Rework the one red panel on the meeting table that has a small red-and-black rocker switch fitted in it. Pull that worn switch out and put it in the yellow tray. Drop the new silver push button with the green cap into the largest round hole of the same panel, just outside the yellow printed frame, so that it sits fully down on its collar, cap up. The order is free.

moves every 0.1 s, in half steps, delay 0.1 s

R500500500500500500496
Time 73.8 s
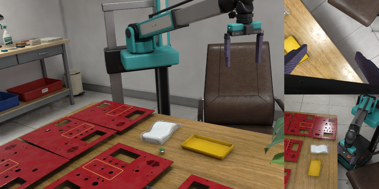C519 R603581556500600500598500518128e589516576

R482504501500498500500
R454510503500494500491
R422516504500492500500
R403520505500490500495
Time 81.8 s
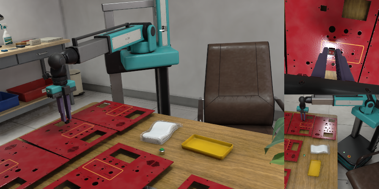C519 R405632558499600500562500579020e418561580

R611500465
R611500465
R611500465
R611500465
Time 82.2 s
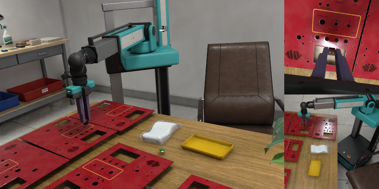C519 R429632551499600500562500579020e438561574

R611500465
R611500465
R609500466
R609500466
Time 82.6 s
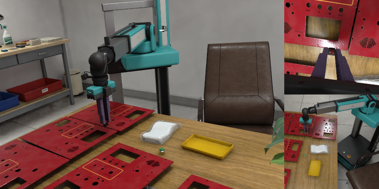C519 R452632543499600500562500579020e458561568

R611500465
R611500465
R611500465
R611500465
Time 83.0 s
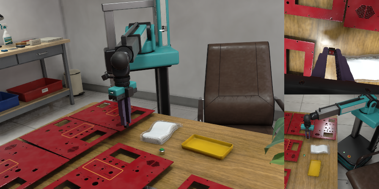C519 R479632535499600500562500579020e484561559

R611500465
R611500465
R611500465
R611500465
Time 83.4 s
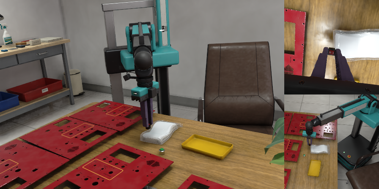C519 R502632528499600500562500579020e504561551

R611498465
R611498465
R612500466
R612504466
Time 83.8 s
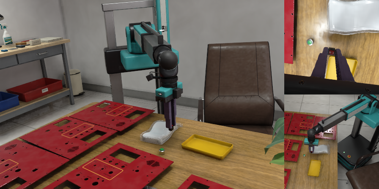C519 R523632521499600500562500579020e519561545

R609508466
R603520467
R593532470
R565544481
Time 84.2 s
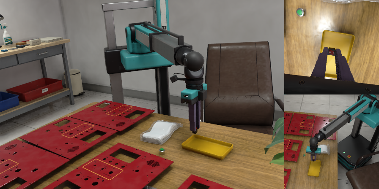C519 R548635513499600500562500579020e544565536

R535546490
R511530496
hold
hold
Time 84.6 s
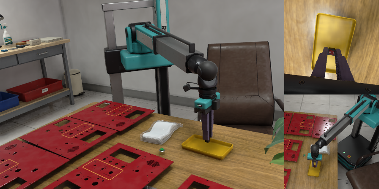C519 R555642511500600500562500579020e548570535

hold
hold
R500518500
R500534500
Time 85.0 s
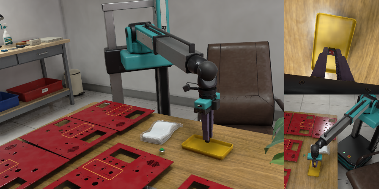C519 R555643511500600500562500579020e548570535

R502534499
R500522500
R500512500
R500506500500500500524
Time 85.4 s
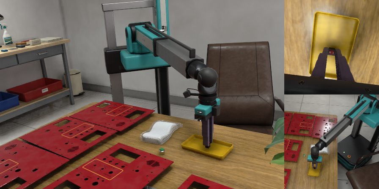C519 R555649511500600500562500579020e548576535

hold
R500500500
hold
hold
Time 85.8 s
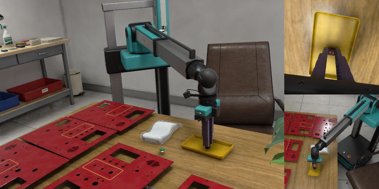C519 R555649511500600500562500579022e548576535

hold
R500500500
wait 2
R500486500
R497472499
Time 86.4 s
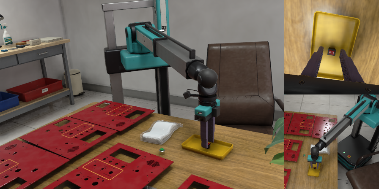C519 R555648511500600500562500579044e548576535

R487456498
R471450497
R443454495
R417464493
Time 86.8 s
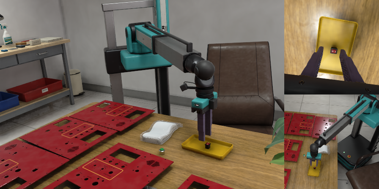C519 R549639510500600500562500579044e542567534

R402480492
R399492491
R399500491
R399506491
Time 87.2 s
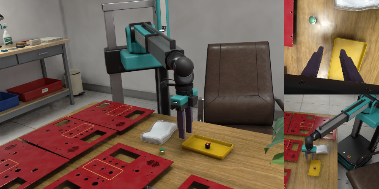C519 R531636509500600500562500579044e528565533

R406516490
R416526491
R441534496
R467536498
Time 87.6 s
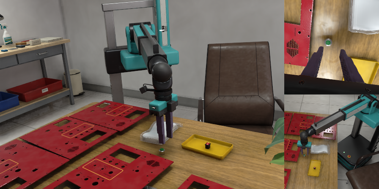C519 R512640507500600500562500579044e511567532

R487524498
hold
hold
hold
R500514500
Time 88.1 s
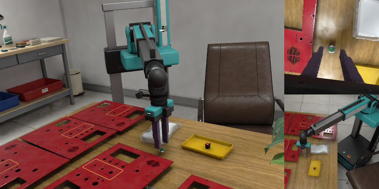C519 R509644507500600500562500579044e507572531

R497526499
R497528499
R500520500
R500512500
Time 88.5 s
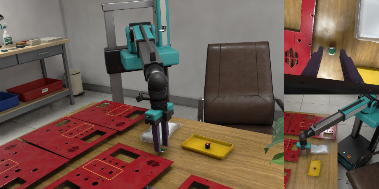C519 R508649507500600500562500579044e507576531

R500506500
hold
R500500500500500500460
R500500500500500500460
R500500500500500500460
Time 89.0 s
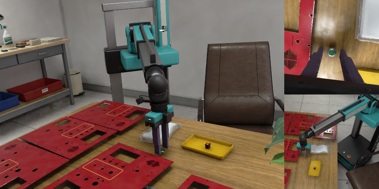C519 R508650507500600500562500579044e507577531

hold
R500500500500500500469
hold
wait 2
R500486500
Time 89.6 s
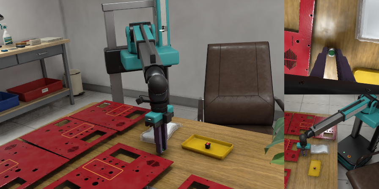C519 R508650507500600500562500579023e507577531

R500470500
R500456500
R496448502
R482442510
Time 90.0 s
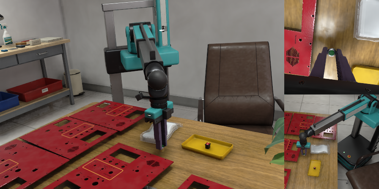C519 R508645507500600500562500579023e507572531

R463442520
R434456534
R415472544
R406486549
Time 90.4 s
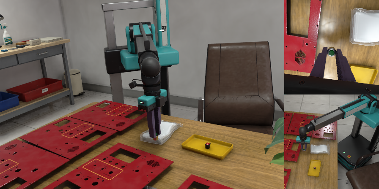C519 R501634511500600500562500579023e500563536

R404494550499500503500
R402500549
R402500549497500504500
R402500549497500504500
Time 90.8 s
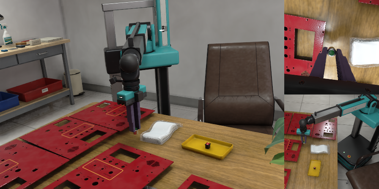C519 R480632521499600499562501579023e482561547

R402500549497500504500
R403500548497500504500
R403500548496500505500
R402500549
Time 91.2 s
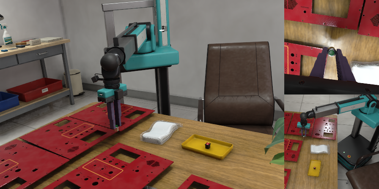C519 R457632533497600496561505579023e462561562

R402500549497500504500
R403500548497500504500
R403500548497500504500
R402498549497500504500
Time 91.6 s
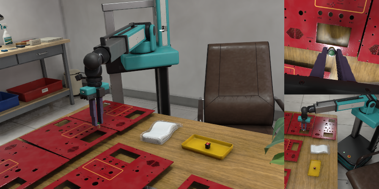C519 R439632542495600494561508579023e449561570

R402498549496502505500
R403500548496502505500
R404500550497500504500
R402504549497500504500
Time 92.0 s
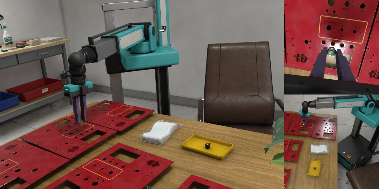C519 R418632553493599491561511578023e433561582

R403508548497500504500
R412522544
R424534537
R450542525
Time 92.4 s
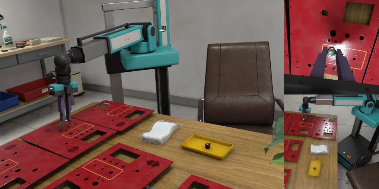C519 R396635564492599489561514578023e413565593

R474540514
R491524505
hold
hold
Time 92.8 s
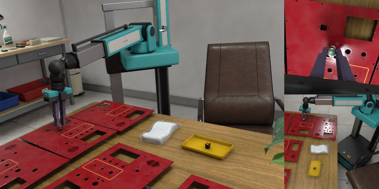C519 R390642566491599489561514578023e411570594

hold
R500506500
R500512500
R500512500
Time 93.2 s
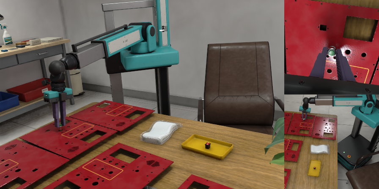C519 R391643567491599490561514578023e411570594

R501506502
R501502502
R501502502
R501506502503500496500
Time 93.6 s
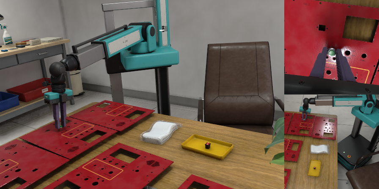C519 R391644567491599489561514578023e411572595

R500508500508500493500
R499512498511500492500
R498514496513500491500
R499512498511500492500
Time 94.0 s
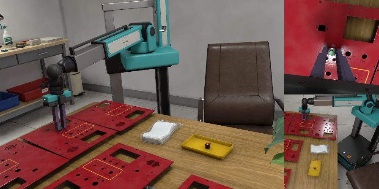C519 R391646567496600495561506579023e408573591

R499510498508500493500
hold
hold
hold
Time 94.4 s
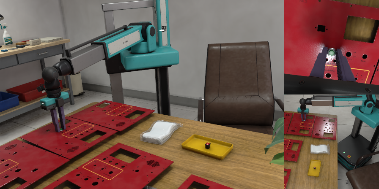C519 R390648567500600500562500579023e404575587

R500500500500500500521
hold
hold
hold
hold
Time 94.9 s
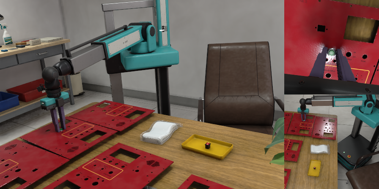C519 R390648567500600500562500579033e404575587

hold
R500490500500500500516
R500472500
R500446500
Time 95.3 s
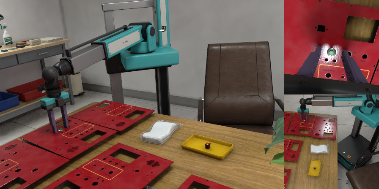C519 R390647567500600500562500579060e405574587

R500420500
R500412500
R500422500
R500446500
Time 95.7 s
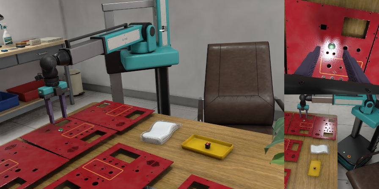C519 R390632567500600500562500579060e405561587

R502476499
hold
hold
hold
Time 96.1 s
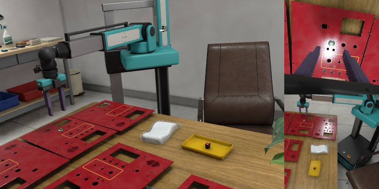C519 R391625567500600500562500579060e405555587

hold
hold
hold
hold
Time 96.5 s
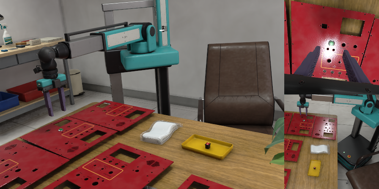C519 R391625566500600500562500579060e405555587

hold
hold
hold
hold
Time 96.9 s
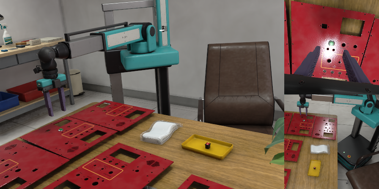C519 R391625566500600500562500579060e405555587

done
